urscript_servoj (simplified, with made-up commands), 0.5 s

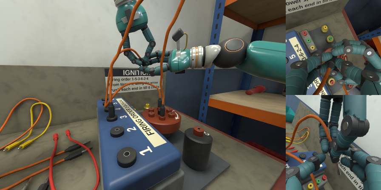R joints 52 52 -31 108 93 -25 31, 559 -41 1097, 48 87 -9, 74 -35 57, 27, tips 0 -23 145, 12 21 147, -12 21 147. L joints 115 43 -77 86 -84 69 -26, 552 -33 1114, 34 -31 -89, -16 -95 27, 4, tips 0 10 144, 12 -10 146, -12 -12 145. Torso joints 470. Base. Head -4 13. Camera 201 -7 1071, 97 -7 -23, -7 -100 0
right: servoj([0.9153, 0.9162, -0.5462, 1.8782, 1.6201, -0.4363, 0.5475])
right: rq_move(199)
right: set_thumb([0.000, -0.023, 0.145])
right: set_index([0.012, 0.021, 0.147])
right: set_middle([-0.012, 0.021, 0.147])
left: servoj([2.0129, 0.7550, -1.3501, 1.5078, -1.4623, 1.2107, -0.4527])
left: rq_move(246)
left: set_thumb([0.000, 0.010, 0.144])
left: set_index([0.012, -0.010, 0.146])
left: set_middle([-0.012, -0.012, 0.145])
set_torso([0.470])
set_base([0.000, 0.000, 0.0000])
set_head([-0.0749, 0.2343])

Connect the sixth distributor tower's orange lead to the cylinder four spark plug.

right: servoj([0.8830, 1.0745, -0.4369, 1.9835, 1.7435, -0.4742, 0.5793])
right: rq_move(202)
right: set_thumb([0.000, -0.022, 0.145])
right: set_index([0.012, 0.021, 0.146])
left: servoj([2.0310, 0.7994, -1.3278, 1.5106, -1.3956, 1.2797, -0.4699])
left: rq_move(255)
left: set_thumb([0.000, -0.002, 0.138])
left: set_index([0.012, 0.004, 0.140])
left: set_middle([-0.012, -0.002, 0.141])
